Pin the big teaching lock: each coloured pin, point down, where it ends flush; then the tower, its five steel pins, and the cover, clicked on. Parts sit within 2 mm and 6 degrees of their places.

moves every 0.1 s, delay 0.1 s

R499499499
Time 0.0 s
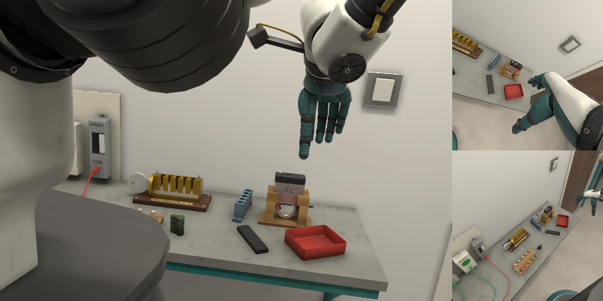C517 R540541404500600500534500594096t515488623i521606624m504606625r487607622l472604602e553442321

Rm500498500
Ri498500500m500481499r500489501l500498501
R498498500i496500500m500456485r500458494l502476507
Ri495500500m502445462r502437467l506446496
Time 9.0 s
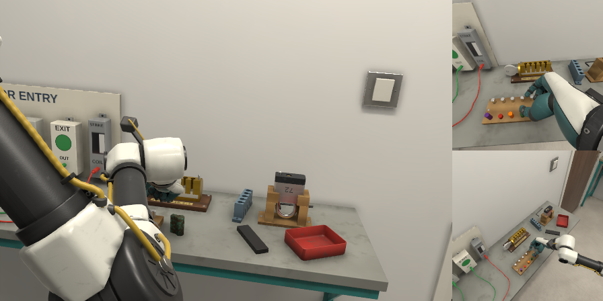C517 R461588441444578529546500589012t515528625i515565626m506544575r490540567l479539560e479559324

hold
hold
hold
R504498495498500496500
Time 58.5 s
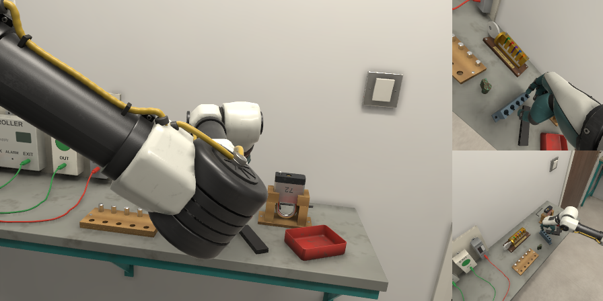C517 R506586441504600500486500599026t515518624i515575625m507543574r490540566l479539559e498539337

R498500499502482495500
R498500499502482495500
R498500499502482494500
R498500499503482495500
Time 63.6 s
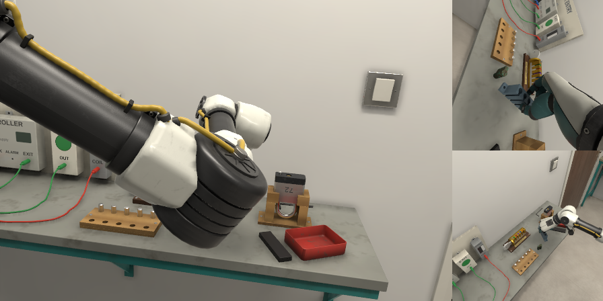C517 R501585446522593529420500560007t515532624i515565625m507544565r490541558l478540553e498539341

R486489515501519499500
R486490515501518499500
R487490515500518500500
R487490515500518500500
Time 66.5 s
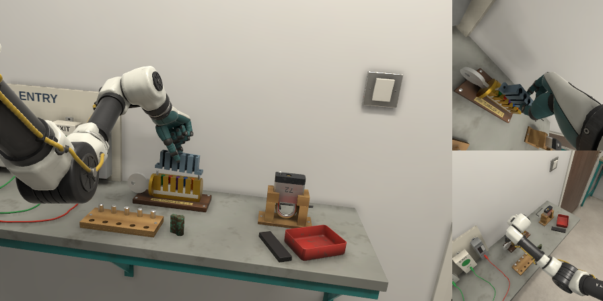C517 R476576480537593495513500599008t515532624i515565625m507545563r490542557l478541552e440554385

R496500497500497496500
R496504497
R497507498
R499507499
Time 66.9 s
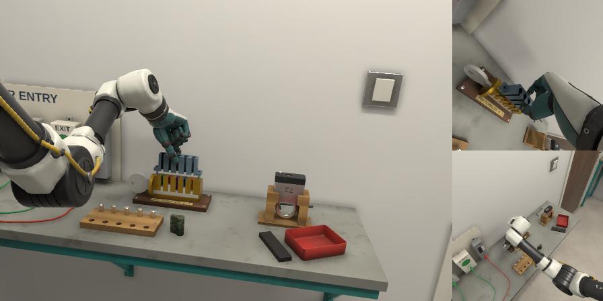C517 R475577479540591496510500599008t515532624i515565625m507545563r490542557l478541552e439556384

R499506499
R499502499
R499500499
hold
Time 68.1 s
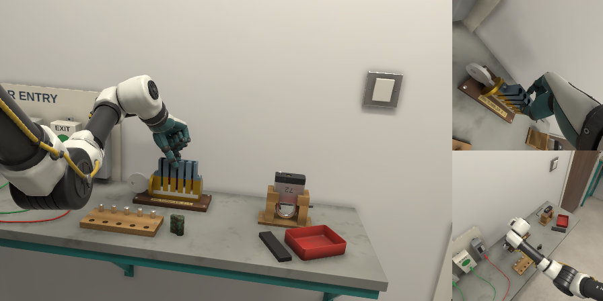C517 R475580479540591496510500599010t515530625i515566625m507545563r490542557l478541552e439556383

R499484497i500504500m500500506r500500504l501498503
R497478488500502504500t500496500i500501500m500498507r500499503l501498504
R494476478501505509500m499499507r500499506l500499502
R493481471502507513500m499500505l500500502
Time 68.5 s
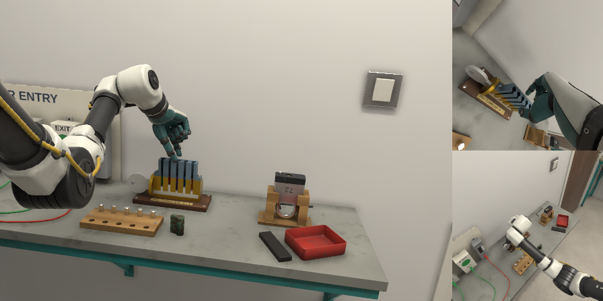C517 R474573476536593495512500599018t515523625i515571625m507543570r490541560l479540555e439556383

R492491467502507515500m500500502r500500504l500500502
R493496466502508516500m500500502
R493499468502508517500r500500502l500500502
R493503470503508517500
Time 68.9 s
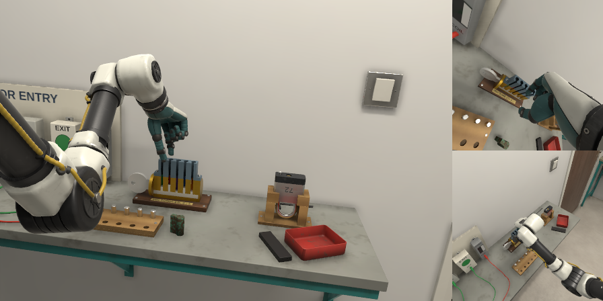C517 R470570463515599497523499597018t515523625i515570625m506543573r490540565l478539557e445561375

R494507471504508516500l500500502
R494513472504508516500
R495518476505508516500
R498525484505508515500
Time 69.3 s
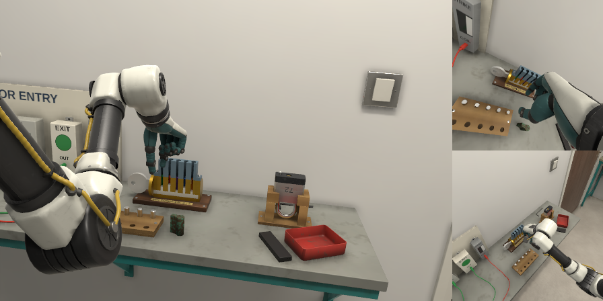C517 R467575452491600503535500594019t515523625i515570625m506543574r490540566l478539559e455566360

R500531492505507515500
R500535497505506513500
R500536498505506511500
R500532499
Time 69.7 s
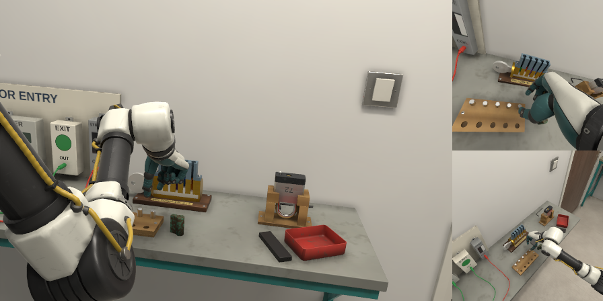C517 R466589449472595513544501590019t515523625i515570625m506543574r490540566l478539559e463567345

R500525499
R499518500501500500500
R499512500
hold
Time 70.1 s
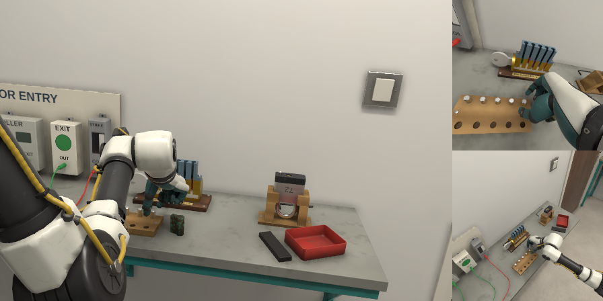C517 R466599449469594516546500589019t515523625i515570625m506543574r490540566l478539559e462569340

R499501499
hold
hold
R499498500t500505500i500495500
hold
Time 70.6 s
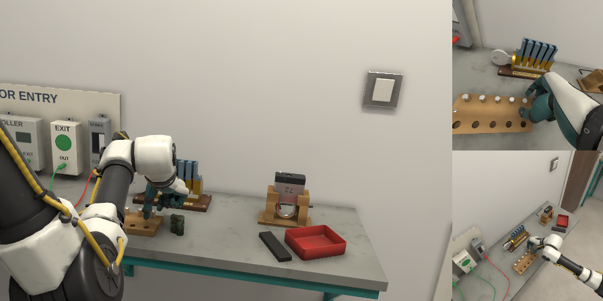C517 R466600449469594516546500589019t515523625i515570625m506543574r490540566l478539559e461569340

Rt500505500i500495500
Rt500505500i500495500
Rt500504500i500495500
Rt500504500i501494500
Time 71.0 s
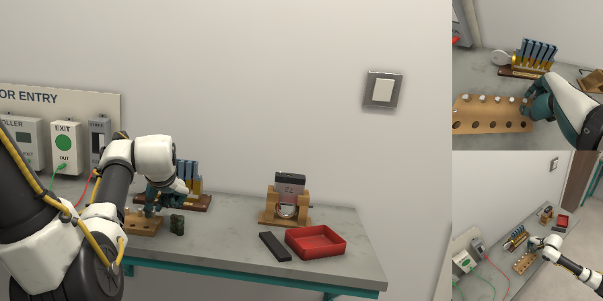C517 R466600449469594516546500589010t515529625i515565626m506543574r490540566l478539559e461569340

Rt500505500i501494500
Rt500505500i501494500
Rt499505500i500494500
Rt500503499i500496499r500500499
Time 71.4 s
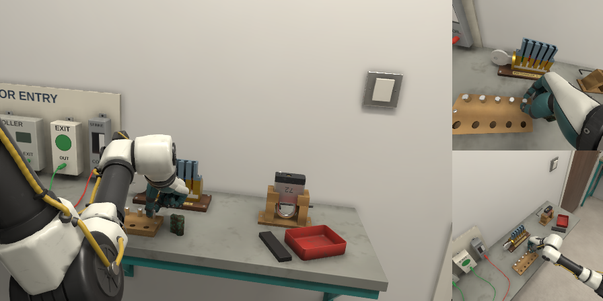C517 R466600449469594516546500589002t515534625i516559626m506543574r490540566l478539559e461569340

Rt501507497i501492496m500500498r500500498l501500498
Rt501512496i502488495m500500497r500500497
R499497500t501512496m500500497r500500497l501500497
R499489500m500500497r500500497
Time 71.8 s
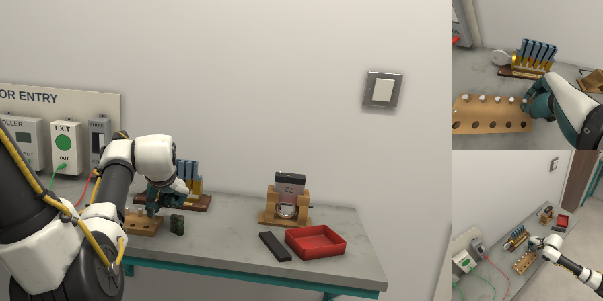C517 R467600449470594516546500589000t515535624i516557625m506543572r490540564l479540558e461569340

R499479501m500500497r500500497l501500498
R502466504m500500497r500500497l500500498
R505457509500499500500
R511455518500498500500i502488496m500500497r500500497l500500498
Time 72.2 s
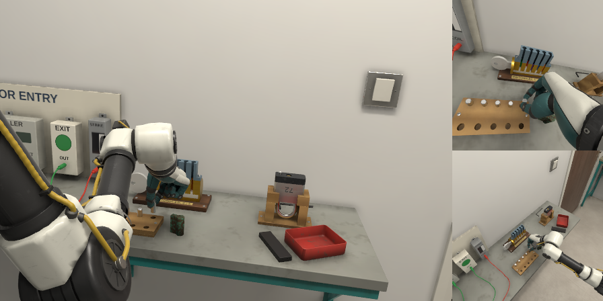C517 R467592449470594516546500589000t515535624i516557626m506543569r491540561l479540555e464568342

R517458527500497500500
R522463535500497500500m500500497r499501498l500501498
R524469538500497500500
R523475536500498500500m500501497r500501498l500501498
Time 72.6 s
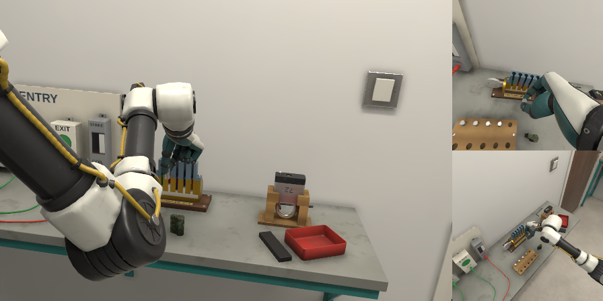C517 R474575460469594515543500590000t515535624i516557626m506544566r490540558l479540553e471560356

R520481532500498500500
R517489527
R513497521r499502499l500501499
R507505512
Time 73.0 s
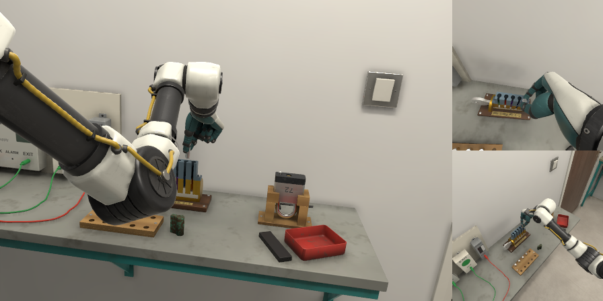C517 R484567474468594513540501592001t515535624i516557626m506545563r491541556l478541551e471551372

R503508504
R500505499
R499501499
hold
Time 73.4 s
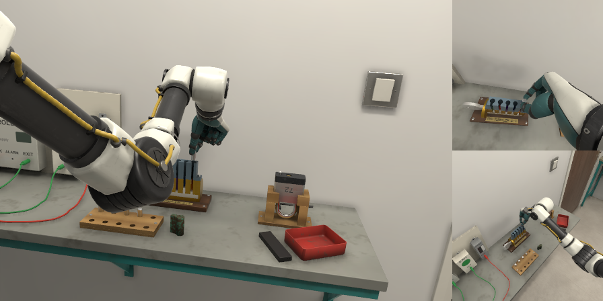C517 R487570478468594513540501592001t515535624i516557626m506545563r490543556l478542550e470550375

hold
R499498499
R500499499
R500500499
R500500499
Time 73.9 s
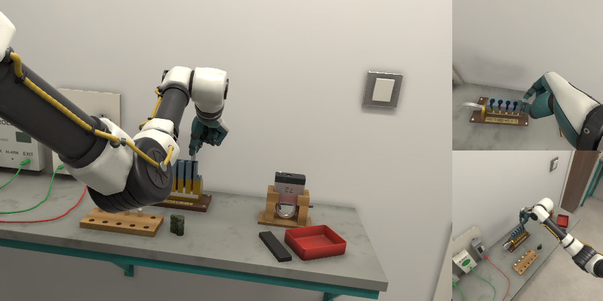C517 R487571478468594514540500592001t515535624i516557626m506545563r490543556l478542550e470550375

R499502499
R499505499
R498507499
R498507499
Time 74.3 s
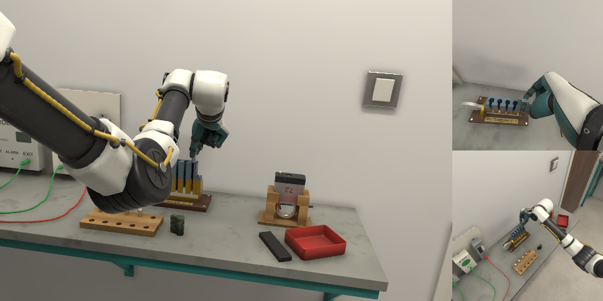C517 R487572478468594514540500592001t515535624i516557626m506545563r490543556l478542550e469550375

R499504499
hold
R499498499
hold
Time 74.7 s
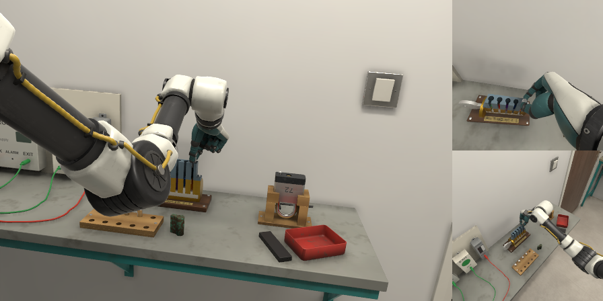C517 R487575478468594514540500592001t515535624i516557626m506545563r490543556l478542550e469551375

Rt501508497i501491497
Rt500503499i500497499
R499497499t500499500i500501500
R499495499t500497500i500503500
R499493499t500495500i499505500
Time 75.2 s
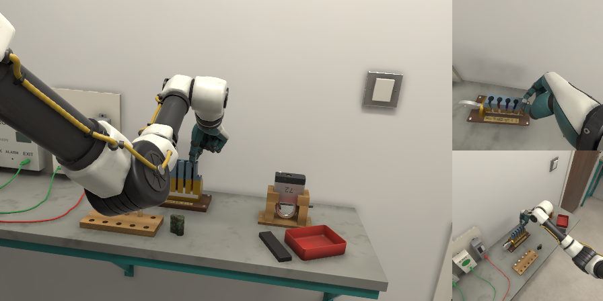C517 R487575478468594514540500592002t515534624i516558626m506545563r490543556l478542550e469551375

R498489498t500493500i499509500m500500502r500499504l500498504
R496486495t500496500i499506500m500499507l500499503
R486487486500500501500m500499505r500498507l501498505
R476493475501501502500r500500504l501499503
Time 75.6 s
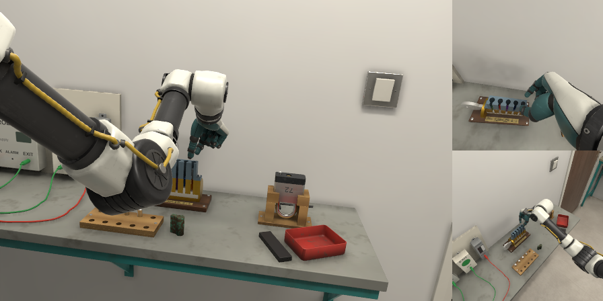C517 R487571478468594514540500592012t515528624i515566626m507544566r490542559l478540553e470550374

R470503467502502504500m500499504r500500504
R467511463502502505500r500500502l500500502
R466516464502502505500r500500502
R466520465502502506500m500500502r500500502l500500502
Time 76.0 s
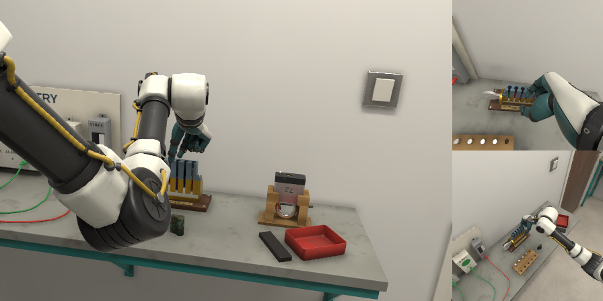C517 R475572465464592517542500591012t515528624i515566626m507542571r490541564l478539557e471558360

R469525468502502506500m500501502
R473530473502502505500r500499501l501500501
R482534481501502504500l501500501
R490535490501501503500
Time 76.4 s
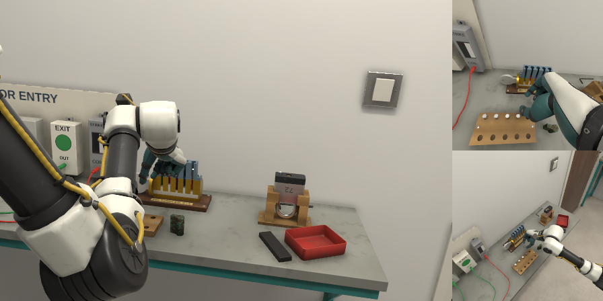C517 R461583452458588522546500589012t515527624i515566626m507543573r490541566l478539559e466567343

R496530496
R498526499
R499518500
R499512500
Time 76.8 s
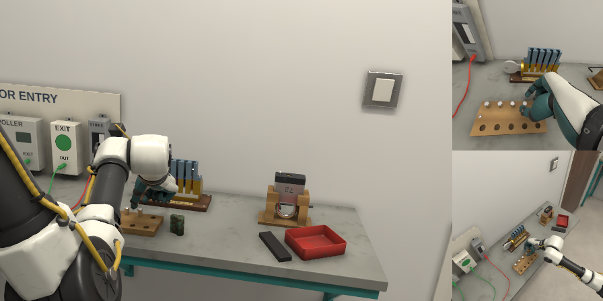C517 R458597450456587523546500589012t515527624i515566626m507543574r490540566l479539559e461570338

R499505499
hold
hold
hold
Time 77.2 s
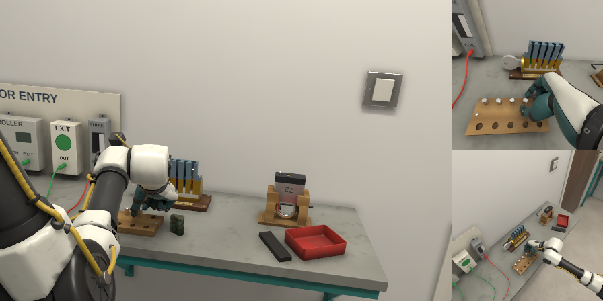C517 R458600450456587523546500589012t515527624i515566626m507543574r490540566l479539559e459570337

hold
hold
R499499501
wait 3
Rt500505500i501494500
hold
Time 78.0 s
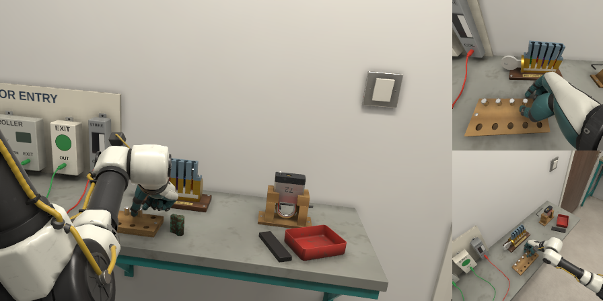C517 R459600450456587523546500589012t515528624i515566626m507543574r490540566l479539559e459570337

Ri500494500
Rt500504500i500494500
Rt500504500i501494500
Rt500504500i501493499
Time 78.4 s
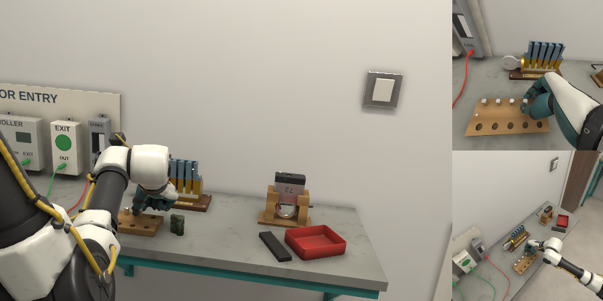C517 R459600450456587523546500589003t515533624i516559626m507543574r490540566l479539559e459570337

Rt500502499i501495498
Rt501506498i501492497m500500499r500500498l500500499
Rt501511496i502489496m500500497r500500497l500500497
Rt502513496r500500497
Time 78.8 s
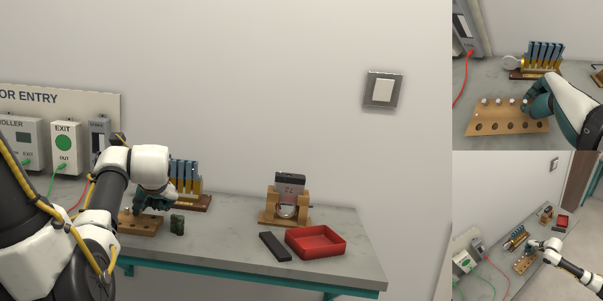C517 R459600450456587523546500589001t515533624i516556626m507543573r490540565l479539559e459570337

R499493500t501512496i502489496m500500497r500500497l501501497
R499484500m500500497r500500497
R501472503m500500497r500500497l501501498
R504461507500499500500m500500497r500500497l500500498
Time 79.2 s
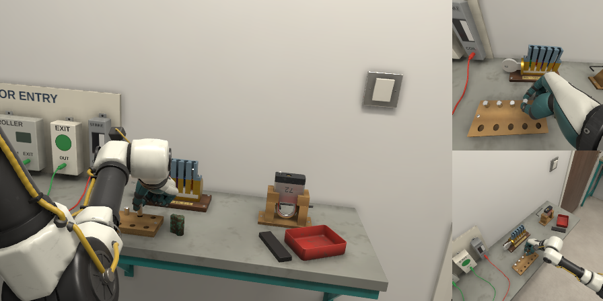C517 R459596450456587523546500589000t515535624i517556626m507543569r490540561l479540555e460570338

R510454514500498500500
R517456523500497500500t502511497m500500497r500501497l500500498
R523460532500497500500
R527467537500497500500m500500497l500501498
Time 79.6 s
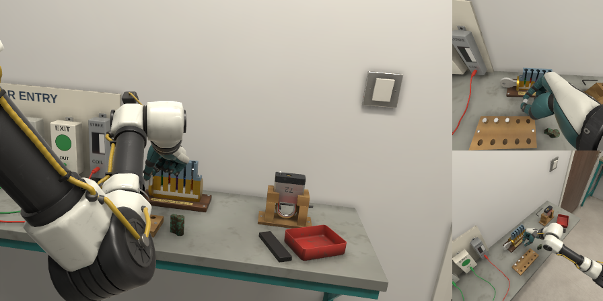C517 R465578458455587522544500590000t515535624i517556626m507544566r490540558l479540553e469564346

R528472537500497500500
R526477534m500501498r500501499l500501499
R522484529500499499500
R517494524
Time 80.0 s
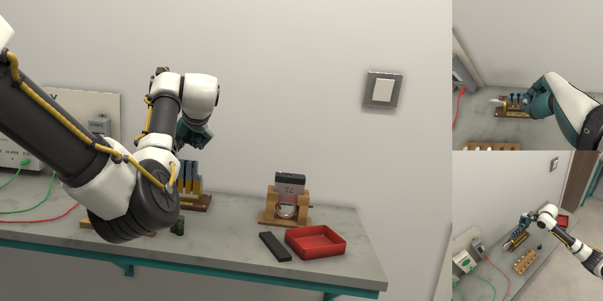C517 R477568473454587520540501592001t515535624i517556626m507544563r490541557l478541551e474555364

R512502517m500501500r499502499
R506507507
R502506501
R499503499
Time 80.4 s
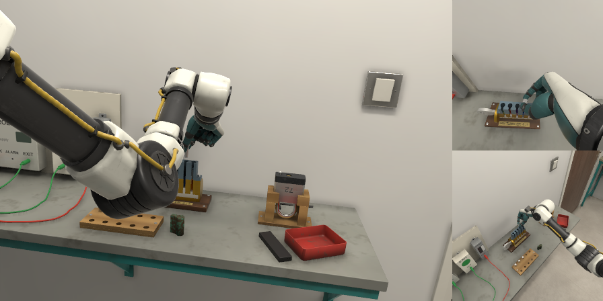C517 R482570479455587519540501592001t515535624i517556626m507545563r490543556l478542551e472550372

hold
hold
hold
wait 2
R499497498
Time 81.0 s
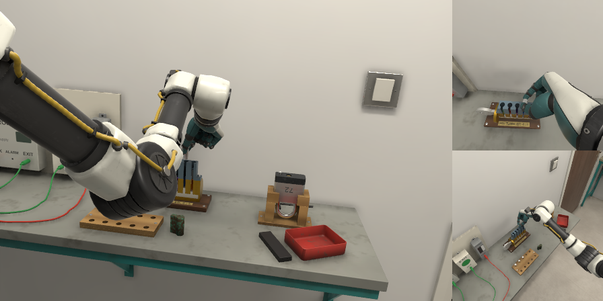C517 R482571479455587519540500592001t515535624i517556626m507545563r490543556l478542551e471551372

hold
R499498498
hold
hold
R499499499
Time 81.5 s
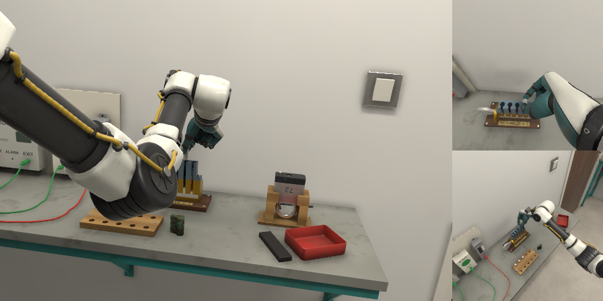C517 R482571479455587519540500592001t515535624i517556626m507545563r490543556l478542551e472551372

R499501499t503511497
R499504499
R499506499
R499507499
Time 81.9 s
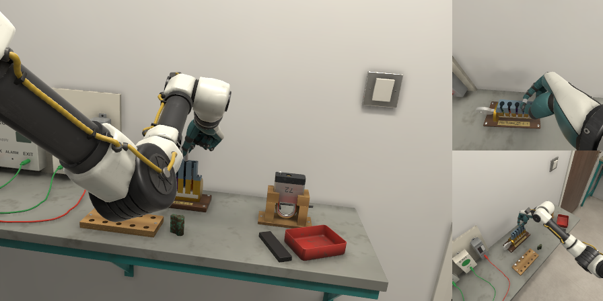C517 R482572479455587519540500592001t516534624i517556626m507545563r490543556l478542551e471551372

R499507499
hold
hold
hold
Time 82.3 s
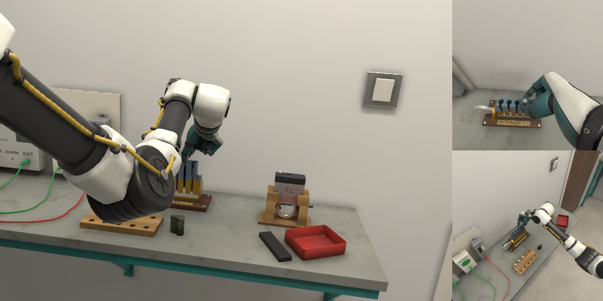C517 R482575479455587519540500592001t516534624i517556626m507545563r490543556l478542551e471552371

Rt501506498i501494498
R499497499t500499500i500499500
R499496499t500498500i500502500
R499494499t500496500i499504500
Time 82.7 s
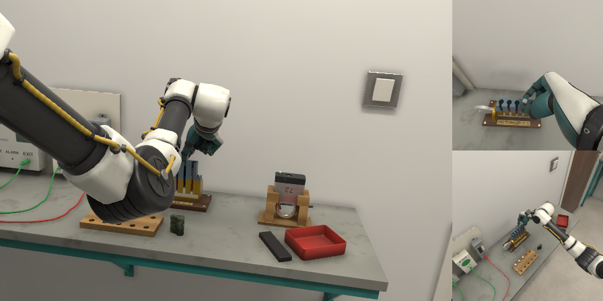C517 R482575479455587519540500592003t516533624i516557626m507545563r490543556l478542551e471552371

R498489498t500493500i499509499m500500502r500499502l500499501
R495485495t500495500m500498506r501496503l501497503
R485487486500500501500t499498500i499505500m500499504r500499505l500499504
R474493475501501502500m499499507r500499503l500499503
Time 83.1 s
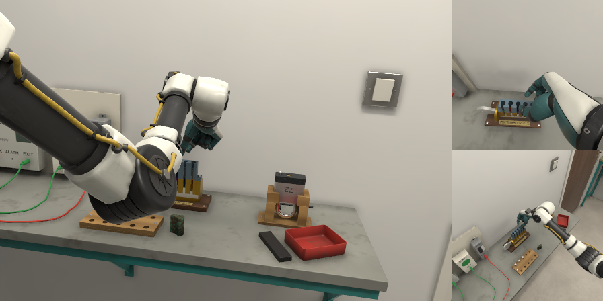C517 R481571478455587520540500592013t516527624i516565625m507544567r490540558l478540553e472552371

R467503468502502503500r500501505l500501504
R464511464502502504500m500500505l501499504
R463516464501502505500r500501503l501499504
R463518466502502505500m500500502r500500502
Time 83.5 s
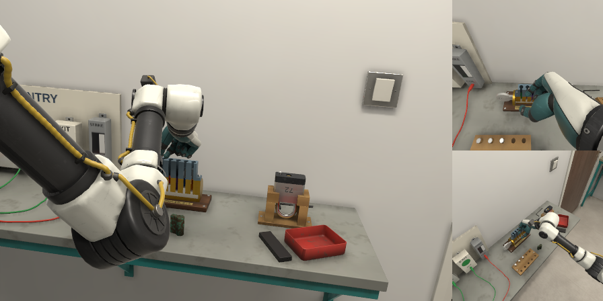C517 R466573464452584523543500590013t515527624i515566626m506543573r490541564l478539558e471559357

R466524469502502505500
R471529472502502504500r500499501
R479533481501501503500r500499501
R488535489501501502500
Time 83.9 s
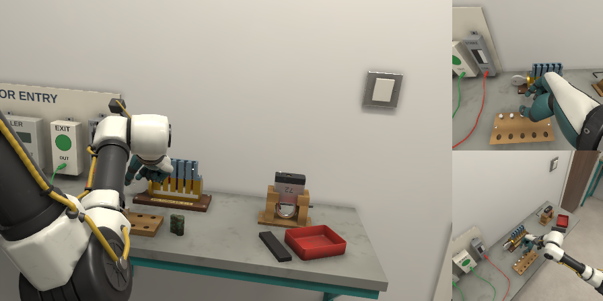C517 R453585452447580528546500589012t515527624i515566626m506543574r490541565l479539560e463568341

R495532496
R498527499500500501500
R499518500
R499512499
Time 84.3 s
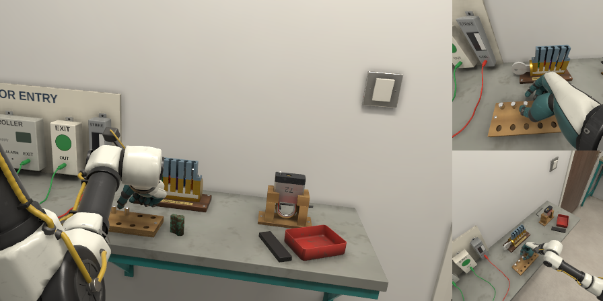C517 R451598451446579528546500589012t515527624i515566626m506543574r490540566l479539560e457571335

R499505500
hold
hold
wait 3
R500499500
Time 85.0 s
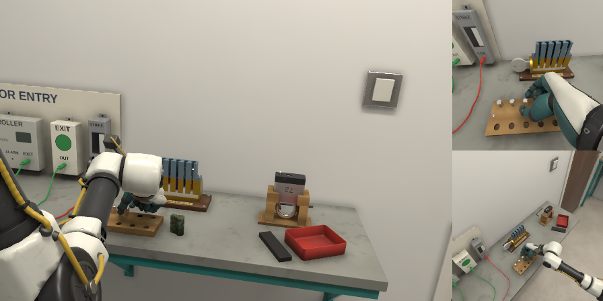C517 R451600451446579528546500589012t515527624i515566626m506543574r490540566l479539560e456572335

hold
R499499500
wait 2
Rt500505500i500494500
hold
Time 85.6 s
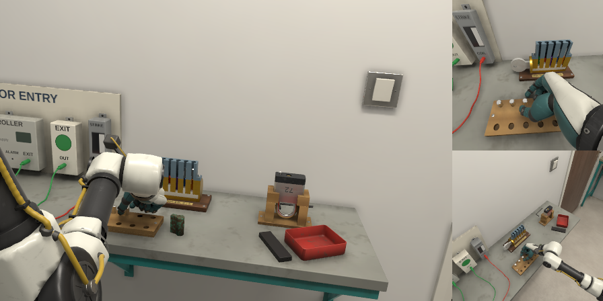C517 R451600451446579528546500589012t515528624i515566626m506543574r490540566l479539560e456572335

Ri501494500
Rt500504500i501494500
Rt500504500i501494500
Rt500504500i501494500
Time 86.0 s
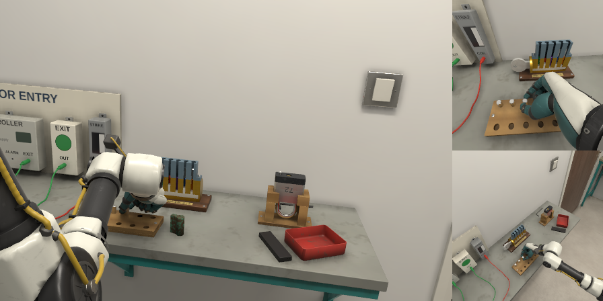C517 R451600451446579528546500589003t515533624i516558626m506543574r490540566l479539560e456572335

Rt500502499i500496498
Rt500507498i501492497m500500498r500500498l500501498
R499499500t501511496i502488495m500500497r500500497l501500497
Rt501512496i502489496m500500497r500500497l501500497
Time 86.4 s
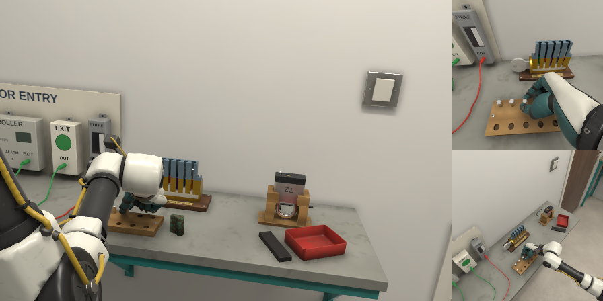C517 R451600451446579528546500589001t515534624i516556626m506543573r490540565l479539558e456572335

R499497500t501512496i502488496m500500497r500500497l501501497
R499490500m500500497r500500497l501500497
R500482501m500500497r500500497l500500498
R502471503m500500497r500500497l500500498
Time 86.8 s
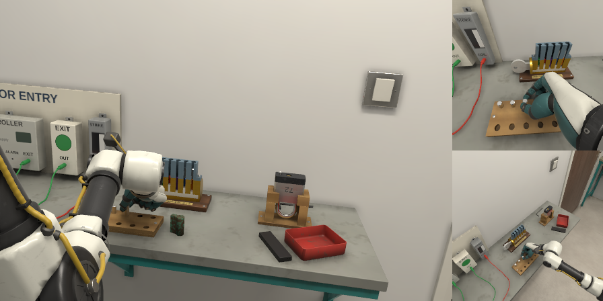C517 R451598451446579528547500589000t515534624i516556626m506544569r490540561l479539555e456571335

R504463506500499500500
R510459513500498500500m500500497r500501497l500501498
R517460520500497500500
R522464526500497500500m500500497
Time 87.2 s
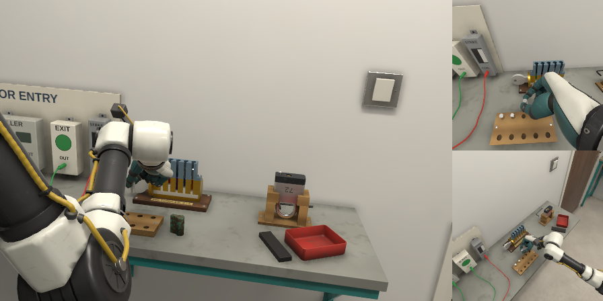C517 R455583455445579528545500589001t515534624i516556626m506544566r490541558l479540552e463568340

R526469530500497500500m500501498r499501499l500501499
R527474532
R527478532500498500500
R525482529m500500499r500502499
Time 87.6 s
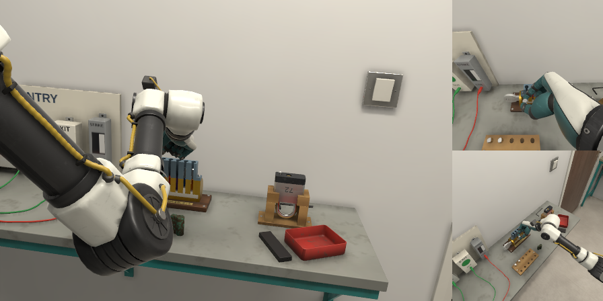C517 R466571468444579525541500591001t515534624i516556626m506545564r490542556l478541551e473560354

R522486525
R517494520500500499500
R513502514
R507507508
